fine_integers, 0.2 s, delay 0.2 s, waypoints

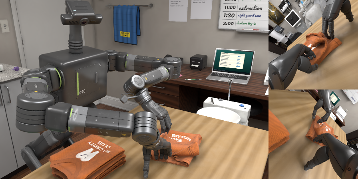R 530 -149 17, 1 -2 -100, -15 99 -2, 96, tips 15 -12 123, 21 98 126, 4 106 125, -12 107 122, -28 103 103. L 454 18 32, 11 0 -99, -99 0 -11, 24, tips 15 -27 125, 21 -66 126, 4 -66 125, -13 -67 122, -28 -69 109. Base. Camera 882 -752 543, -54 77 -34, 82 57 -2
53007,-14924,1720,-2337,31286,-275,9600,1471,-1243,12291,2068,9791,12593,440,10633,12514,-1239,10704,12162,-2762,10262,10318,45390,1847,3197,-21718,21631,-1194,2416,1491,-2705,12475,2113,-6627,12555,403,-6615,12500,-1251,-6687,12178,-2770,-6874,10915,0,0,0

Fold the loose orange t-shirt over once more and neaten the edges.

52963,-15188,1127,-2206,31298,-542,9600,1475,-1244,12310,2074,9262,12747,448,10684,12507,-1203,10685,12119,-2857,10484,10248,45407,1823,3182,-21806,21544,-1175,1367,1491,-3330,12476,2113,-6033,12554,403,-6201,12550,-1251,-6118,12179,-2771,-6361,10916,-41,51,6
